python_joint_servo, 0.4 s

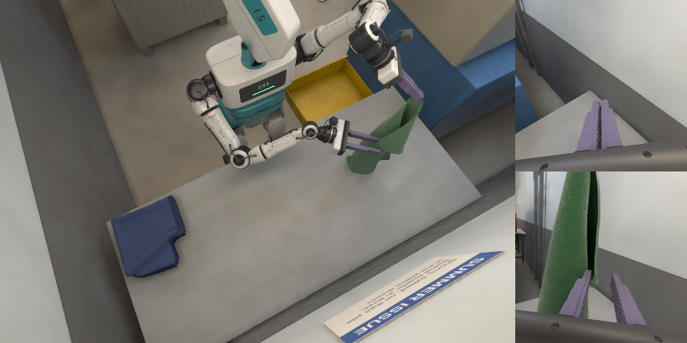R joints 63 -6 -65 88 7 -41 46, 553 277 1152, 64 76 -6, 76 -64 0, 36. L joints -28 145 70 87 80 -104 92, 521 337 1402, 63 55 -55, 75 -61 26, 3. Torso joints 366. Base. Camera 770 -307 2154, -31 13 -94, 44 90 -2
right.servo_j([1.092, -0.100, -1.130, 1.537, 0.125, -0.713, 0.801])
right.gripper.move(0.036)
left.servo_j([-0.483, 2.529, 1.223, 1.516, 1.392, -1.813, 1.602])
left.gripper.move(0.003)
torso.move(0.366)
base.move(0.000, 0.000, 0.000)

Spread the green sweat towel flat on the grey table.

right.servo_j([1.094, -0.102, -1.129, 1.530, 0.127, -0.708, 0.800])
left.servo_j([-0.483, 2.530, 1.223, 1.515, 1.392, -1.814, 1.603])
left.gripper.move(0.000)
